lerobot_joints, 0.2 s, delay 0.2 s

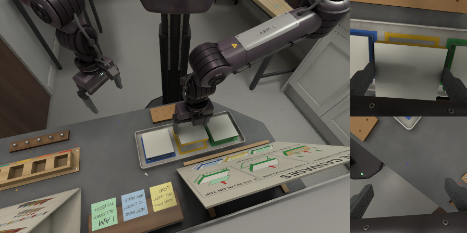R joints 92 61 -99 122 -81 -3 90, 391 -232 971, 0 3 -100, 87 -50 -1, 110. L joints 78 21 -98 90 -76 -11 173, 452 46 881, 0 -3 -100, -26 97 -3, 98. Torso joints 791. Base. Camera 772 -25 1415, -56 3 -83, 2 100 2
{"right_j1.pos": 91.6, "right_j2.pos": 60.8, "right_j3.pos": -99.3, "right_j4.pos": 121.6, "right_j5.pos": -81.4, "right_j6.pos": -3.1, "right_j7.pos": 90.3, "right_grip.pos": 100, "left_j1.pos": 78.0, "left_j2.pos": 21.4, "left_j3.pos": -98.1, "left_j4.pos": 90.4, "left_j5.pos": -75.8, "left_j6.pos": -11.0, "left_j7.pos": 173.2, "left_grip.pos": 89, "t1.pos": 791.1, "forward.pos": 0.0, "left.pos": 0.0, "turn_left.pos": 0.0}

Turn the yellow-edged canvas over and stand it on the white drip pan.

{"right_j1.pos": 92.2, "right_j2.pos": 59.8, "right_j3.pos": -100.4, "right_j4.pos": 121.5, "right_j5.pos": -82.0, "right_j6.pos": -3.8, "right_j7.pos": 91.3, "right_grip.pos": 100, "left_j1.pos": 76.4, "left_j2.pos": 20.3, "left_j3.pos": -96.3, "left_j4.pos": 88.7, "left_j5.pos": -78.2, "left_j6.pos": -12.3, "left_j7.pos": 173.0, "left_grip.pos": 82, "t1.pos": 791.6, "forward.pos": 0.0, "left.pos": 0.0, "turn_left.pos": 0.0}
